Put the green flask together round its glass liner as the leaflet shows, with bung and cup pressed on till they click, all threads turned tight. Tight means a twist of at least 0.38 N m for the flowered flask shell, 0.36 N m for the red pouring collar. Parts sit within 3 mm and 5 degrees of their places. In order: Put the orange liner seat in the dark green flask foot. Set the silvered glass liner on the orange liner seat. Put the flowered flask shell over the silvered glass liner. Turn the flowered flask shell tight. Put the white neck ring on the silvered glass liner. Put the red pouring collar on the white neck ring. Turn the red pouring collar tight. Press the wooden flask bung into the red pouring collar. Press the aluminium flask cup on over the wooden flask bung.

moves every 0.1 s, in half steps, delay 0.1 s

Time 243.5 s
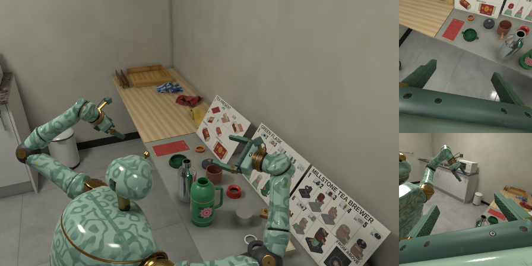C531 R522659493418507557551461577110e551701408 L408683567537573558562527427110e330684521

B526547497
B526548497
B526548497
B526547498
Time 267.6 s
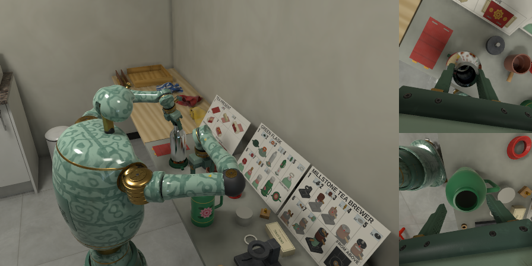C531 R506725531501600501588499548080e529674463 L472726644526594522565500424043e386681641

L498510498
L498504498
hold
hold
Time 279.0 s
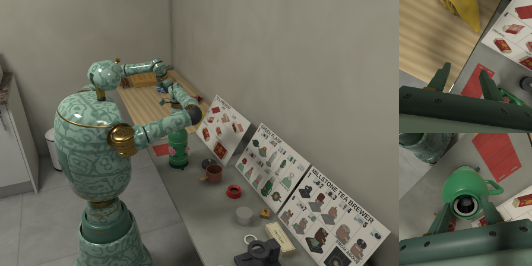C531 R472725642501600501513499599057e493669573 L455710722528593524565500424058e369674710

R500508500500592500500
R500508500502602502500
R500508500502602500500
R500508500500602500500
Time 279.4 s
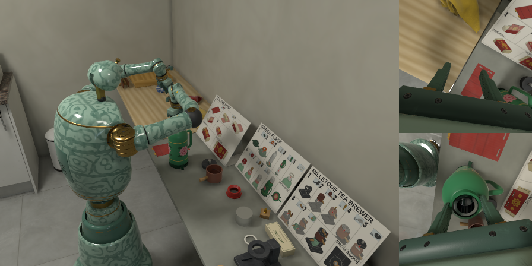C531 R472725642500600501570499572057e493673573 L455710722528593524565500424058e369674710

R500508500500604500500
R500508500500604500500e502532502
R500508500500604500500
R500508500502602500500
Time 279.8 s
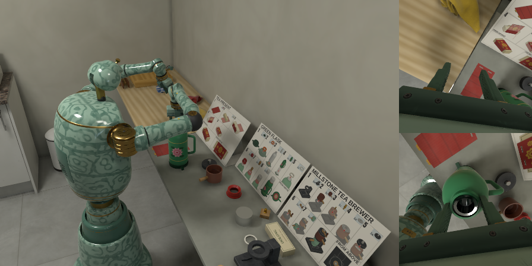C531 R472725642501600500600499501057e494677574 L455710722528593524565500424058e369674710

R500508500502602500500
R500508500500604502500
R500508500500604502500
R500508500500604502500e497536504
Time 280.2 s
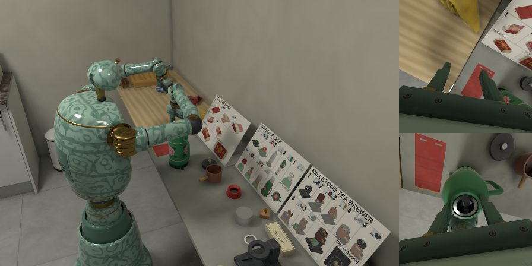C531 R472726642501600500571500430057e494682574 L455710722528593524565500424058e369674710

R500508500502602502500e497536504
R500508500502602502500e498524502
R500508500502604500500e500512498
R500508500502604500500e500508498
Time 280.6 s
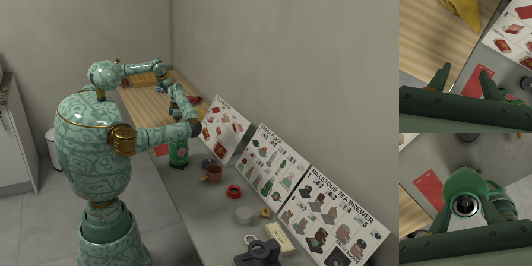C531 R472726642501600500500500400057e493686575 L455710722528593524565500424058e369674710

R500508500502602500500e500510498
R500508500502602500500e503504496
R500508500502604500500e503508496
R500508500502604500500e501510496
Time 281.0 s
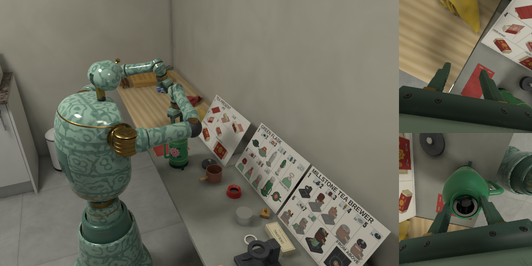C531 R472726642500600500429500429057e493686575 L455710722528593524565500424058e369674710

R500508500502602500500e498518498
R500508500502602500500
R500508500500600500500
R500506500500576500500
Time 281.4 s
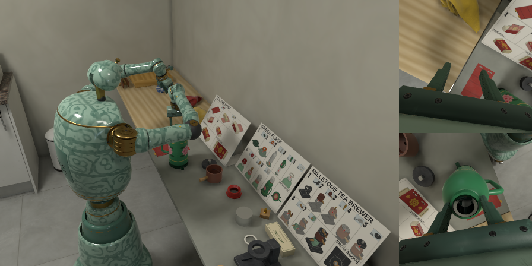C531 R472726642500600501400500500057e493689575 L455710722528593524565500424058e369674710

R500502500500548500500
R500502500500526500500
hold
hold
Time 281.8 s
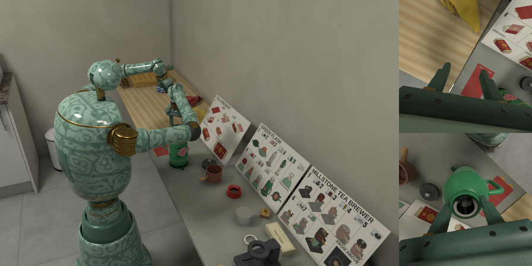C531 R472726642500600500405500531057e492692576 L455710722528593524565500424058e369674710

R500502500500500500526
hold
hold
hold
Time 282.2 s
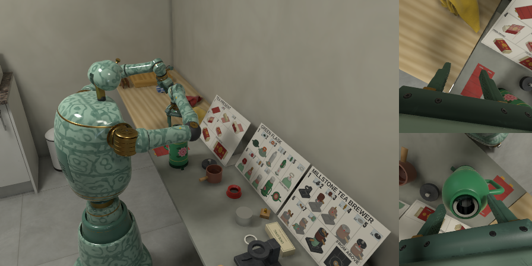C531 R472726643500600500405500531083e492692576 L455710722528593524565500424058e369674710

R498500498500494500500
R498498498500470500500
R500498500500440500500
R500498500500416500500
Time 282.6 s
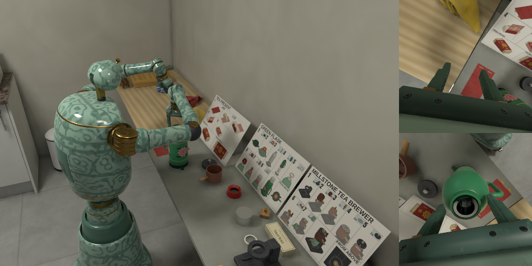C531 R472726642500600500401500515083e492691576 L455710722528593524565500424058e369674710

R500496498500402500500
R498498498500396500500
R498498500500396500500
R500498500500396500500
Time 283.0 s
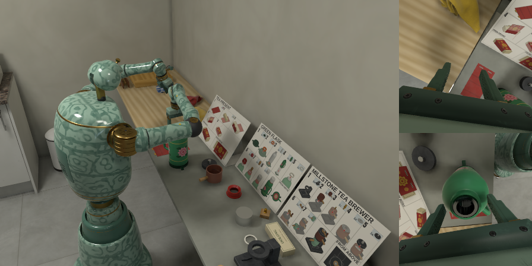C531 R472726642500600500423500436083e493684575 L455710722528593524565500424058e369674710

R500498500500398500500
R500498500502398500500e503484496
R498498498502398500500
R498500498500396498500
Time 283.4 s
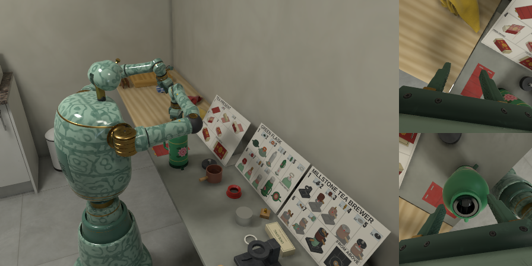C531 R472726643500600500482500402083e494680574 L455710722528593524565500424058e369674710

R498498500500396498500
R498498500500396500500
R500500500500396500500
R500500500500398500500
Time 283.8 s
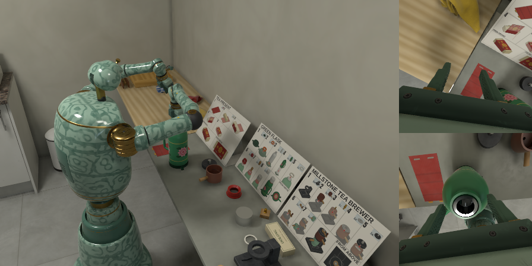C531 R472726643500600501559500419083e494675574 L455710722528593524565500424058e369674710

R498498498500398500500
R498498498500396500500
R500498500500398500500
R500498500500398500500e498490500
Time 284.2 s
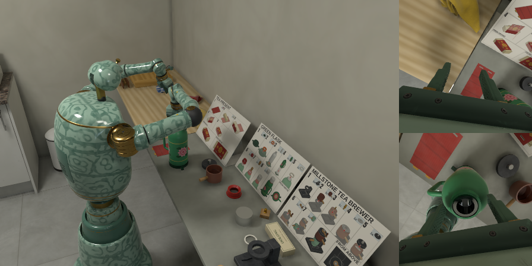C531 R472726643500600500600500495083e493669573 L455710722528593524565500424058e369674710

R498498500500398500500
R498500498500396500500
R500500500500396500500
R500498500500396500500
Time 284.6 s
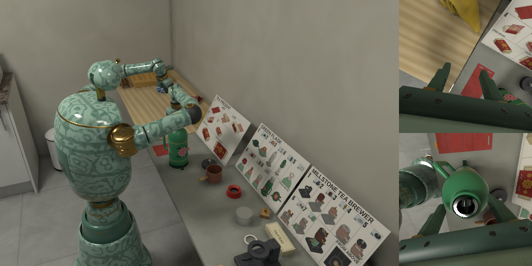C531 R472726643500600501574499568083e492667573 L455710722528593524565500424058e369674710

R500498500500396500500
R498498498500396500500
R498498498500396500500
R500500500500396500500
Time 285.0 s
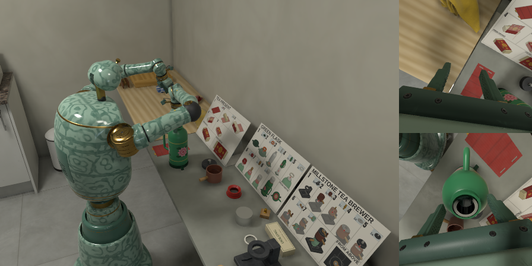C531 R472726643501600501512499599083e492664573 L455710722528593524565500424058e369674710

R500500500500398500500
R500498500500396500500
R498498498500398500486
R498498498500410500500
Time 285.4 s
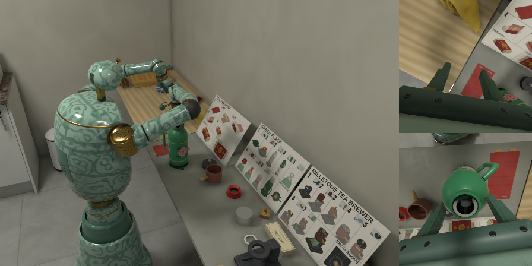C531 R472726643500600501438500578077e491662573 L455710722528593524565500424058e369674710

R500498500500428500500
R500500500498458500500
hold
hold
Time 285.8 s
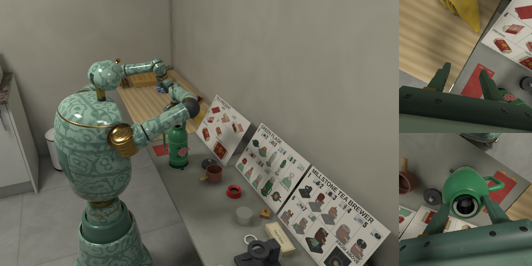C531 R472726643500600500410500544069e490660574 L455710722528593524565500424058e369674710

R498498498500500500488
hold
hold
R498500500500502500490
